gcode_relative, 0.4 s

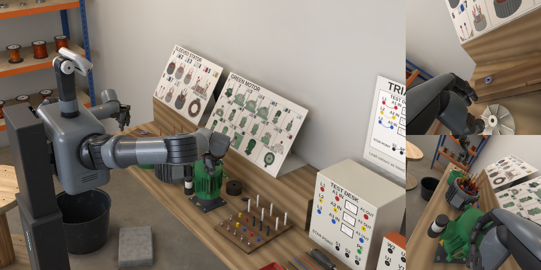R 523 -167 185, 1 -1 -100, 37 93 0, 0, tips 17 33 107, 25 54 109, 6 45 63, -14 43 56. L 451 505 120, 0 0 -100, -70 -72 0, 36, tips 17 -20 123, 26 -73 125, 6 -73 125, -13 -40 67. Base. Camera -411 -1593 1292, 47 74 -48, 85 -53 0

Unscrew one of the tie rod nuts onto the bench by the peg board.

T1 G91 G1 X-2.9 Y2.0 Z1.2 A0.2 B0.0 C41.3 S0.0
T2 G91 G1 X0.0 Y0.0 Z0.0 A0.0 B0.0 C0.0 S36.4
